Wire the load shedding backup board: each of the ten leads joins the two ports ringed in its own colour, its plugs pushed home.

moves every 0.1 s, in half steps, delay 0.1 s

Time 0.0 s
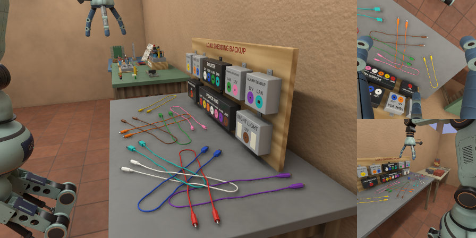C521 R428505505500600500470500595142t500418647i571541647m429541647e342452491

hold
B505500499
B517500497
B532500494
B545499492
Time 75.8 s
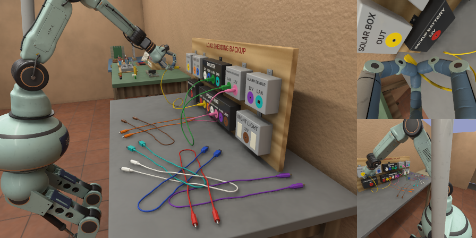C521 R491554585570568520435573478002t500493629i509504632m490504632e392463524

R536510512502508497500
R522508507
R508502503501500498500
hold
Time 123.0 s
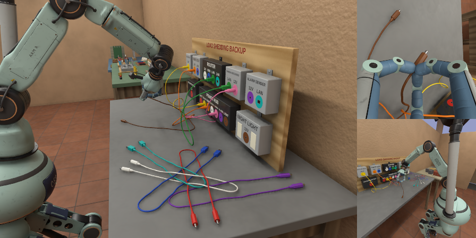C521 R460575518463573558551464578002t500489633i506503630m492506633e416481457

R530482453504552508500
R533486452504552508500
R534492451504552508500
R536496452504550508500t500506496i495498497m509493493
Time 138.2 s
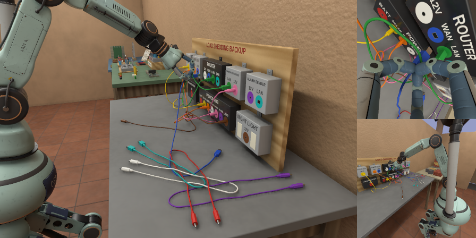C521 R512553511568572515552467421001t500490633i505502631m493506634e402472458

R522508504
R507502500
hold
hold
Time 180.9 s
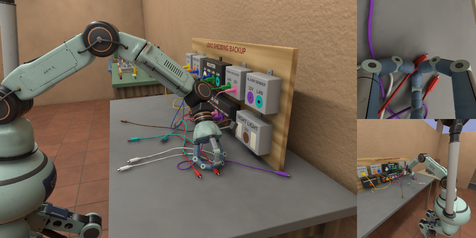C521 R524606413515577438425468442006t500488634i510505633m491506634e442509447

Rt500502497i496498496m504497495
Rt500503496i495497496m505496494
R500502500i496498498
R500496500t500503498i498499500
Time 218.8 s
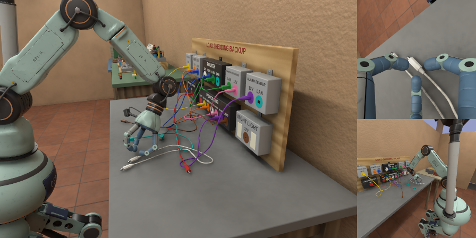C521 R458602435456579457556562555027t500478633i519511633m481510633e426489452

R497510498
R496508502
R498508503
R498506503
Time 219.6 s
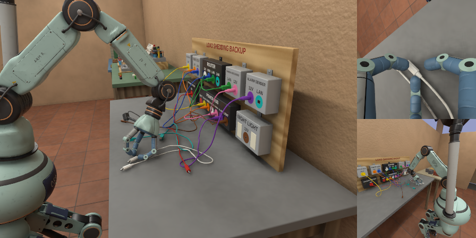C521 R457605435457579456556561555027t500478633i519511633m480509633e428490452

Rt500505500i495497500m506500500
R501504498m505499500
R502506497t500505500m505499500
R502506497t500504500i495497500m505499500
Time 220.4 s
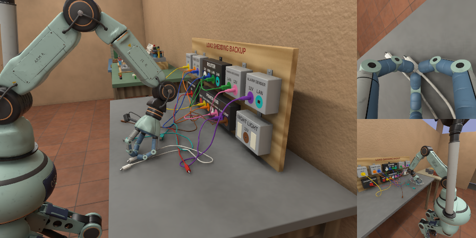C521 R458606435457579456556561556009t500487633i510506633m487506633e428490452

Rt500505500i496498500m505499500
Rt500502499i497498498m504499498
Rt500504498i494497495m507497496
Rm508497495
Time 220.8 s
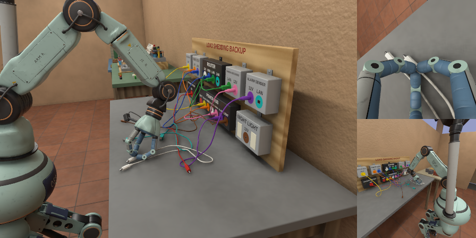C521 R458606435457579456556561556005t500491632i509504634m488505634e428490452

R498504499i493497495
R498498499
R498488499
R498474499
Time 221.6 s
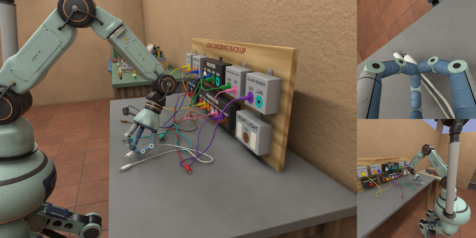C521 R458600434456579457556561556002t500493631i508504633m489504633e425487451

hold
R500478503501496496500t500503498i491496493m509497494
R502456507500490493500t500505497i488494491m511495492
R507452518500480493500m512495492
R513460530498468496500
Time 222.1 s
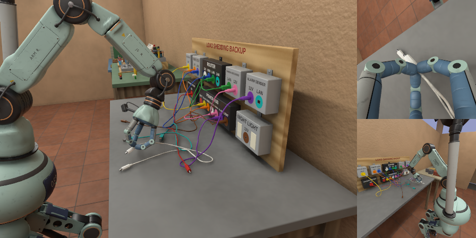C521 R458595435460580455556560558002t500493631i508504633m489504633e422484451

R517470538498456499500
R519476542497450500500t500505497
R521480543494448501500
R522482544494450501500
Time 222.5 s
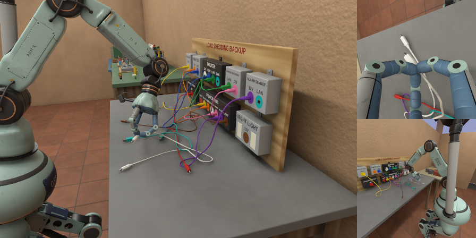C521 R463587444480580443533560573002t500493631i508504634m490504633e414479457

R522482544494448501500
R522484541494450501500
R523484540496450499500
R525484541496448499500
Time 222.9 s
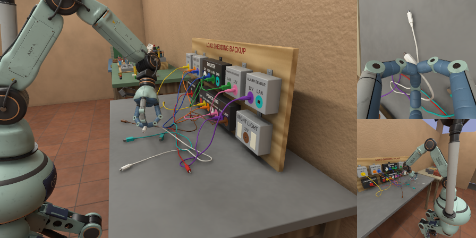C521 R468584452500577437507563577001t500494631i508504634m490504634e410477460

R525486541493448500500
R529488541493450500500
R533490542496450499500
R535492543494448501500
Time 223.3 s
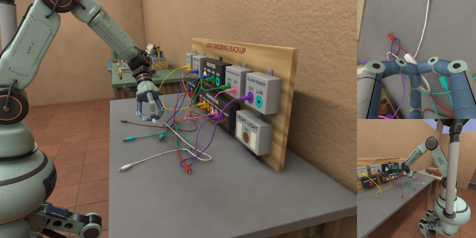C521 R475581461525574438477567571001t500494631i508504634m490504634e406475462

R538496546494448501500
R541500548494448501500
R546504549492448501500
R549506549492450501500
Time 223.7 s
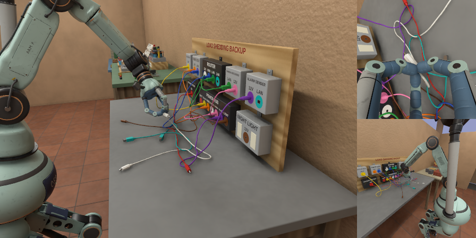C521 R484580471546572449451569554001t500494631i508504634m490504634e405475463

R552508551492450501500
R553508549490450500500
R553510549490448500500
R550510550490448500500
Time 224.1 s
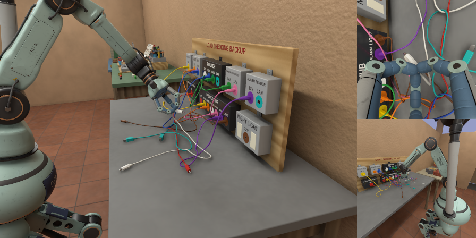C521 R495581483562570464435571526001t500494631i508504634m490504634e407477465

R545510546491448498500
R545514543491450498500
R542516541492454501500
R540518537492458501500
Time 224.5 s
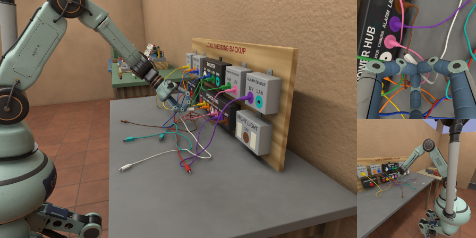C521 R506584494572568485431572494001t500494631i508504634m490504634e411480466

R543520532493464500500
R547522527494472498500
R544520521
R538516513
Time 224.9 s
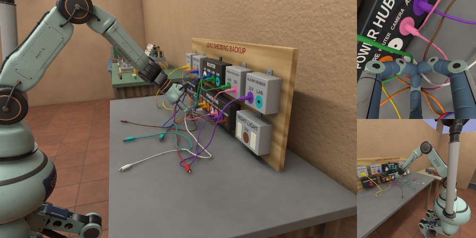C521 R516588502573568501435570471001t500494631i508504634m490504634e417485467

R522508507502500497500
hold
hold
hold
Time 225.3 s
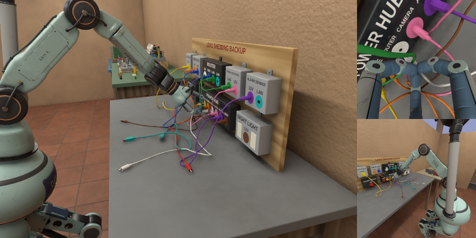C521 R521591504574567502436571470001t500494631i508504634m490504634e420488468

hold
hold
hold
hold
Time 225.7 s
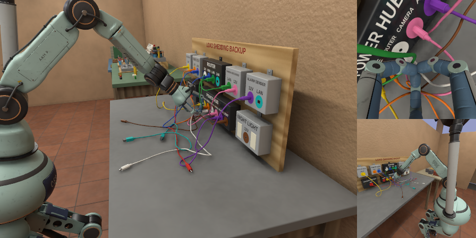C521 R521591504574567502436571470001t500494631i508504634m490504634e420488468

R498500499
R482500494499500502500
R462500491496498505500
R442494497498498506500
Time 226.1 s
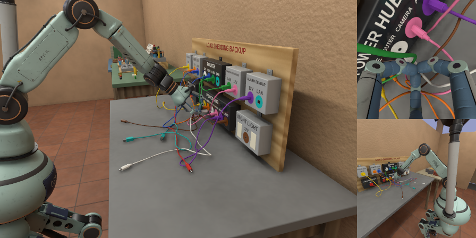C521 R519591503574567502436571470001t500494631i508504634m490504634e419487468

R429490505502498507500
R417486521505498506500
R411484533508500506500
R410486540508500506500
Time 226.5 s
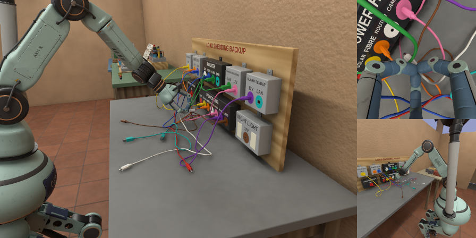C521 R504589505571570504434568470001t500494631i508504634m490504634e411480466

R413492543508500506500
R411500543509500504500
R409506545509500504500
R411508543508500506500
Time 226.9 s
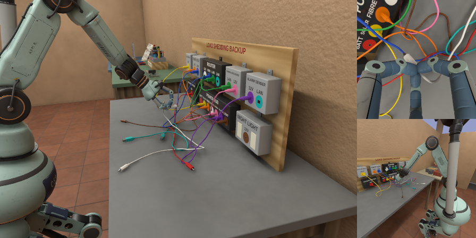C521 R484587514569572509432568474001t500494631i508504634m490504634e402475467

R411510543507500508500
R414510546508500506500
R413512550508498506500
R415514551510498507500
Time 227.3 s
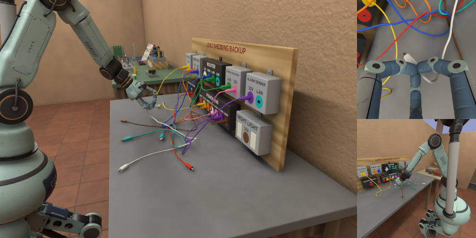C521 R462589525566574514429567479001t500494631i508504634m490504634e395473470

R416516552510498507500
R424522548508500506500
R432530544505500506500
R455540531501498506500
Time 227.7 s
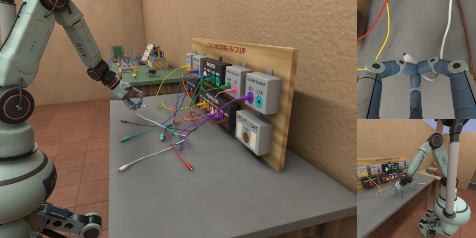C521 R446592535563576518427565482001t500494631i508504634m490504634e392473475

R477548518496498505500
R491546508495500504500
R498536503495500504500
R498520499
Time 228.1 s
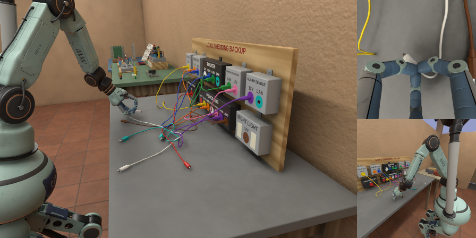C521 R439602540560578517425563481001t500494631i508504634m490504633e393478484

R500506500499500502500t500505497
R500500500i488494491
hold
hold
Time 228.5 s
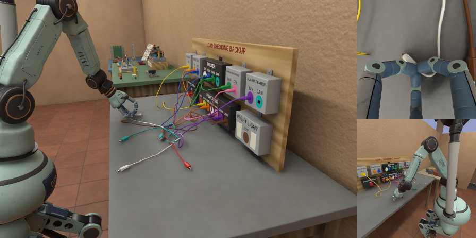C521 R439604540559579516424561480001t500494631i508503634m491504633e394480485

R498494499t500501498i493497493m506498494
R494488498t500492501i503503497m497503498
R486474495t500486503i510507499m491506500
R482464494t500486503i511508500m490507500
R485474496t500492501m492505501
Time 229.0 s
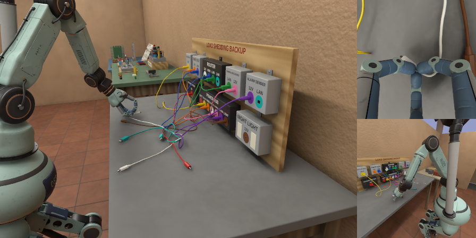C521 R438601540559579516424561480009t500487632i511506631m489506631e392478483

Ri504502501
Rm499501501
hold
hold
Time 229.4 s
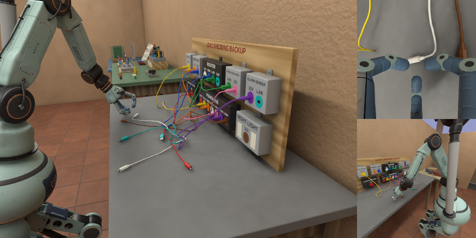C521 R436598539559579516424561480027t500479633i519511633m481511632e391476481

Ri499500500
R500494500
R494474498506500499500
R489460494510502500500
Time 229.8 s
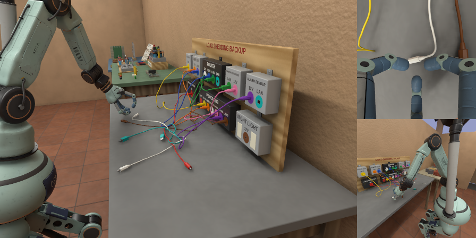C521 R436597539559579516424562480027t500479633i518511633m481511633e390474479

R493468492515514506500
R499486494520528513500
R504496495524536518500
R505498494527540520500
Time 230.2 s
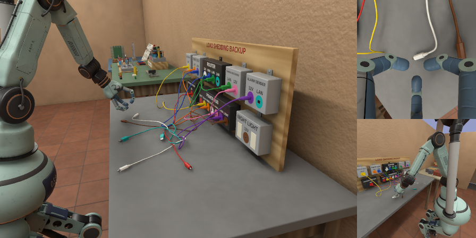C521 R434591538558579519420560495027t500479633i518511633m481511633e388472474

R503498492529542521500
R502500494528544523500
R502500497526544522500
R502500497526542522500
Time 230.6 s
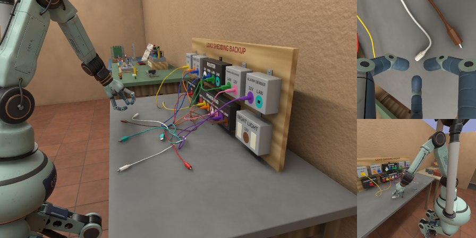C521 R435591537551584519416543533027t500479633i518511633m481511633e389471471

R500502497528542523500
R501502496528542523500
R502502497526542522500
R502502497526542522500
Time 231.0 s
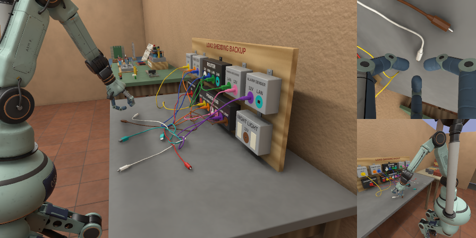C521 R435592536542588522429516569027t500479633i518511633m481511633e390470468

R502502497526542522500
R501502496526544522500
R501502496526542522500
R502502497526542522500
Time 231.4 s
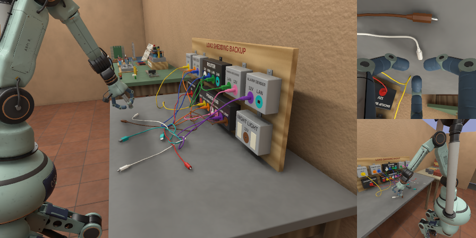C521 R435592535536590526452494587027t500479633i518511633m481511633e391469466

R504502495526542525500
R504502495526542525500
R502500497525542524500
R502500497525542524500
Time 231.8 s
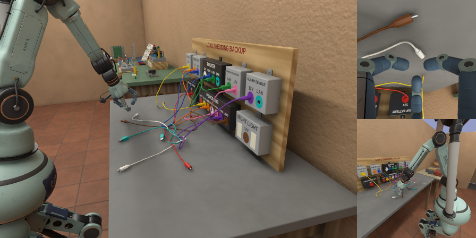C521 R436592535530589534485470594027t500479633i518511633m481511633e391469464

R502500497525542524500
R504500495525542524500
R502500497525542524500
R502500497522540524500
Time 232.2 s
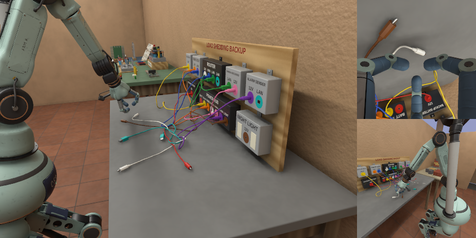C521 R436592534526587543526451583027t500479633i518511633m481511633e392468462

R501502498522540524500
R500504497524542525500
R500504497525540526500
R500504497525540526500
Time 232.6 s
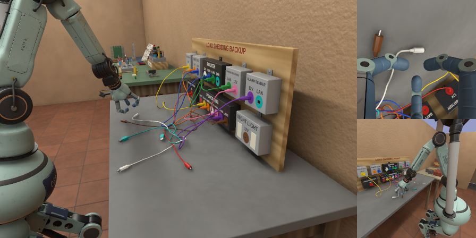C521 R437592534525584549555446564027t500479633i518511633m481511633e393468461

R501504496524540528500
R499506494524540528500
R498506496522538527500
R500506497519534524500
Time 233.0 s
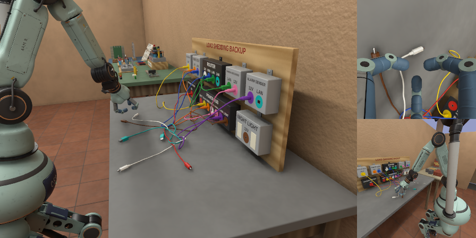C521 R437593533524579557581452532027t500479633i518511633m481511633e395469461

R501506498517528520500
R503508500515524516500
R505514506509516512500
R506518512504508508500
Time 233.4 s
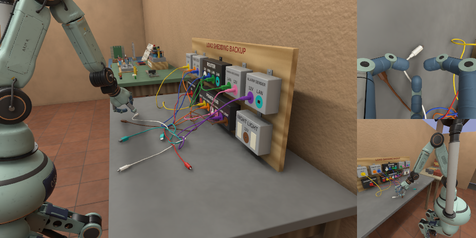C521 R437595533526575561593463506027t500479633i518511633m481511633e397470462

R503514510
hold
R500500500500500500500
hold
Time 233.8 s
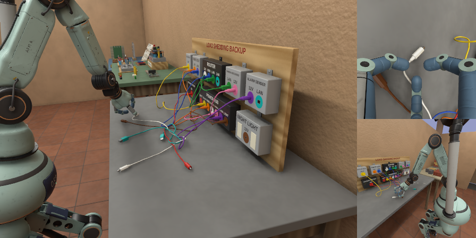C521 R437597535525574562594467502027t500479633i518511633m481511633e399472464

hold
R506510515
R511522528500502500500
R510530530
R508530523
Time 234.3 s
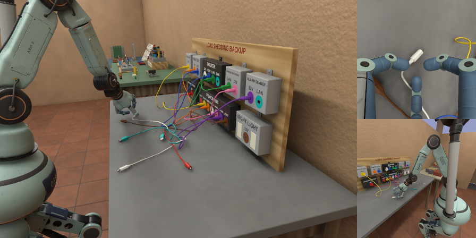C521 R439601539526575561594467501027t500479633i518511633m481511633e402476469

R505522514
R504514508
hold
R500502500
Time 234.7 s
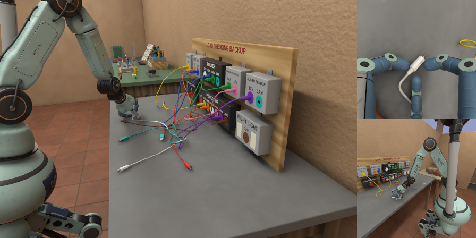C521 R440605541526575562594467501027t500479633i518511633m481511633e404478472

hold
hold
R500502500t500505500i496497500m505497500
R500504500
R500506500i496497500
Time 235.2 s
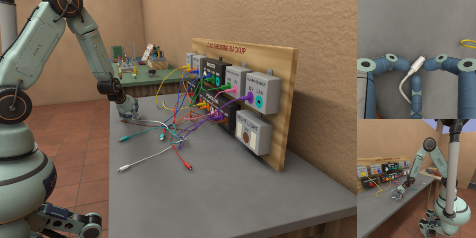C521 R440605541526575562594467501022t500481633i517509633m483510633e405478472

Rt500504500i495498500m505497500
Ri495498500m505497500
Rt500504500i495498500
Rt500504500i495497499m505497499
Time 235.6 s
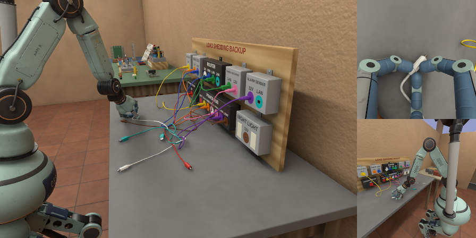C521 R440606541525575561594467501011t500486632i511507633m489507633e405479473

Rt500504500i495497499m505497499
Rt500499500i496497500m501499499
Rt500501498i499499499m502498497
Rt500504497i497498497m505496495
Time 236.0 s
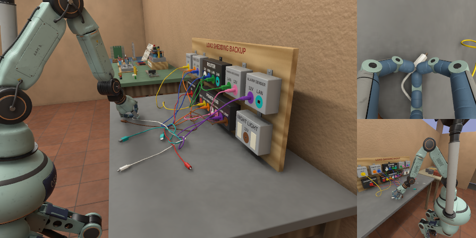C521 R440606541526574562594467501006t500487633i507504633m491506633e405479473

hold
R500494500t500503498i499500499m504497497
R500484500t500503498
R500472500m503497498
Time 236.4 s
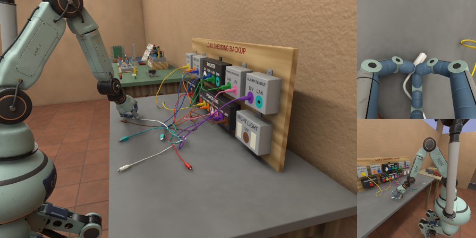C521 R440605541526575562594467501003t500488632i506503630m492506633e405479472

R500466500t500502499i499500500
R500478500
R500492500
hold
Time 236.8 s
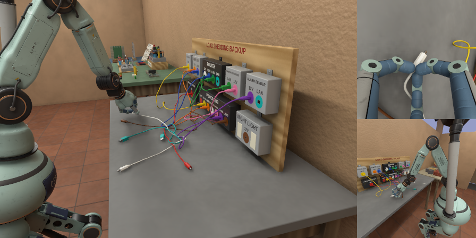C521 R440600541526575562594467501003t500488632i506503631m492506633e401475469

hold
R503478500504502498500t500503498i498499499m504496496
R508456499506504495500t500505497i496498497m507495495
R526444492505510496500t500504498i497498499m506495496
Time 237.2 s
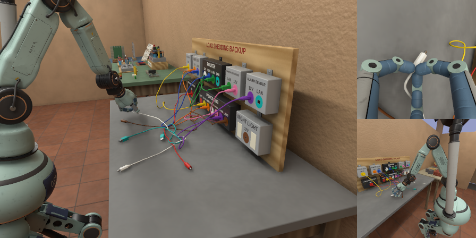C521 R441595541528573563594465499002t500488632i505503630m492506633e399473466

R548440489503516500500t500505497i496498498m507495495
R569438484500524503500m507494494
R584438478499532504500t500506496i496498497m508494494
R589438474498536503500
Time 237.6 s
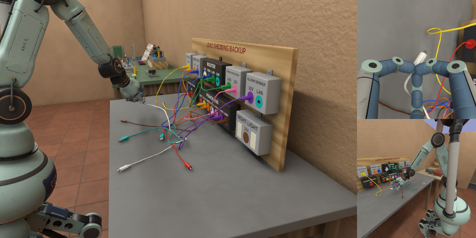C521 R453583538536572559593466485002t500489633i505502630m492506633e395469460

R592436474498536503500t500507496i495497496m509494493
R591432475499536502500i494497496m510493492
R591430475500536500500t500508495i493497495m510492491
R592426474498538496500m511492491
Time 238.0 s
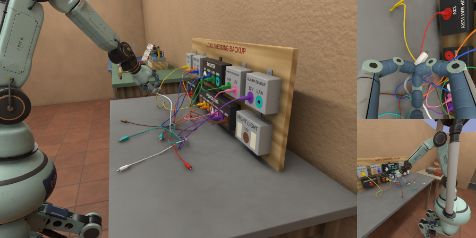C521 R472569533549574547586468461001t500489633i505502630m492506633e393467456

R591428475498540493500
R592432476499542492500
R591442475499544492500
R584464478500544493500
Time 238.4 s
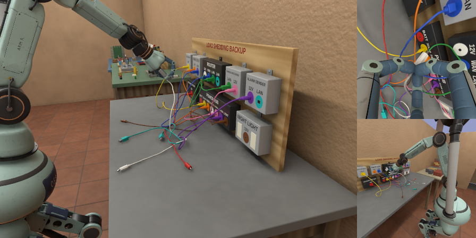C521 R495553526565572526567464435001t500489633i505502630m492506634e395469458

R578486483502542494500
R569508494502532494500
R563520502502522494500
R551520508502512497500
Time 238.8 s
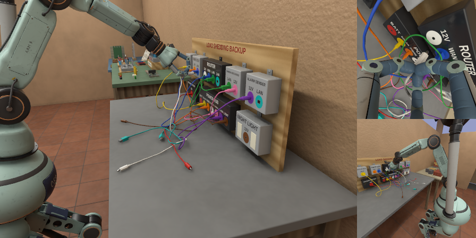C521 R509553523571569512549463421001t500489633i505502630m492506634e402473463

R538516509
R521510506500502497500t500507495i494497496m509493492
R505502504500500497500t500506497i495498498m508494494
hold
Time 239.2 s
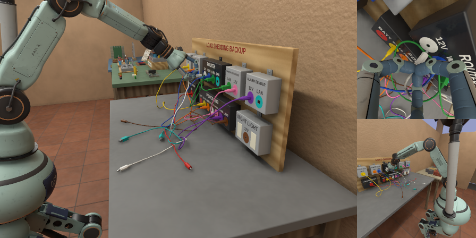C521 R516556524573568509545463419001t500490633i505502630m492506634e408478467

Rt500506496m508494493
hold
R502502501
R506502502499496504500
